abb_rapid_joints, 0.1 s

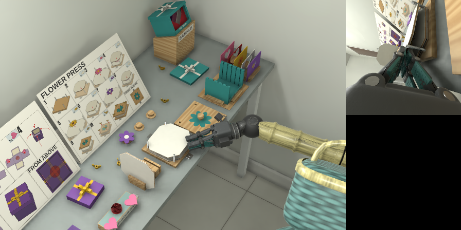R joints 39 58 132 104 141 39 13, 751 -175 846, 28 95 -13, -4 -12 -99, 3. Torso joints 540. Base. Camera -182 441 2143, 60 -35 -72, -50 -87 0
MoveAbsJ [39.1,58.0,132.4,104.1,140.8,38.8,13.5], vmax, fine, tool0;
g_MoveTo 2.7;
Set_torso [539.7];
Set_base [0.0,0.0,0.0];

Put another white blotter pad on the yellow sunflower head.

MoveAbsJ [39.0,58.1,132.4,104.2,140.9,38.7,13.5], vmax, fine, tool0;
g_MoveTo 17.7;
Set_base [0.1,0.0,0.0];
